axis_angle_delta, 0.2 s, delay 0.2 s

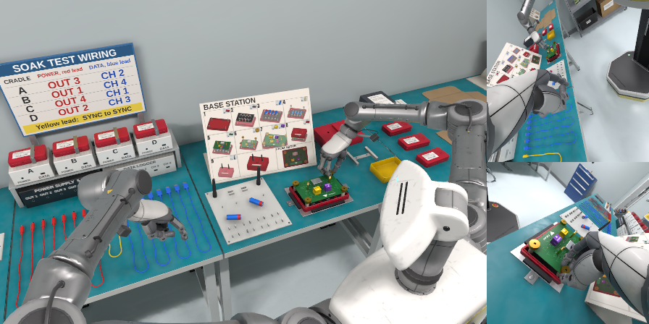R 613 -376 53, 1 0 -100, 4 100 0, 14, tips 16 34 134, 26 64 135, 6 65 135, -11 47 60. L 512 321 231, 0 14 -99, -6 99 14, 0, tips 27 -85 102, 31 -119 131, 6 -44 70, -11 -41 63. Base. Camera -113 455 998, 65 -40 -65, -54 -84 -1

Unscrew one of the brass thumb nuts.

right position: 0.1 0.0 0.0; rotation: -0.01 0.07 1.00 9.6; gripper: 0.0; thumb: 0.1 1.4 -0.4; index: -0.1 -0.6 -0.2; middle: 0.0 -0.8 -0.4; ring: 0.0 0.0 0.0
left position: 0.0 0.0 0.0; rotation: 0.76 0.64 -0.14 0.1; thumb: 0.0 0.0 0.0; index: 0.0 0.0 0.0; middle: 0.1 0.0 -0.1; ring: 0.0 0.1 0.1
base: 0.0 0.0 0.0
